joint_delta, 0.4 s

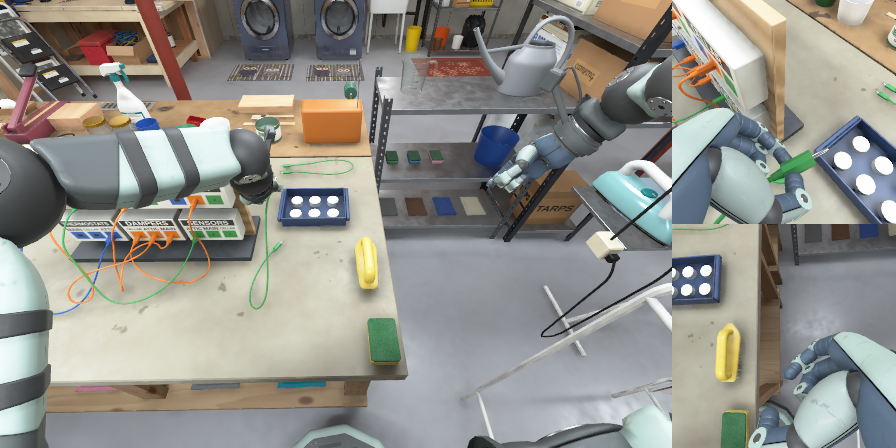R joints 167 43 4 92 34 -60 14, 462 -333 350, -19 80 -57, 59 -37 -72, 20, tips 14 17 91, 14 62 92, 5 37 62, -8 34 55. L joints 125 8 53 87 58 1 76, 625 59 242, 47 -52 -71, -35 -85 39, 4, tips 15 -27 91, 16 -47 92, 5 -38 53, -8 -36 47. Torso joints 824. Base. Head -8 49. Camera 132 -14 675, 65 -10 -75, -15 -99 0

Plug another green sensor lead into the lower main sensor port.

R500500500499500500500501t500500500i500500500m500500500r500500501 L565596555479466398473496t501495498i501504498m500500499r500501500 B500500500
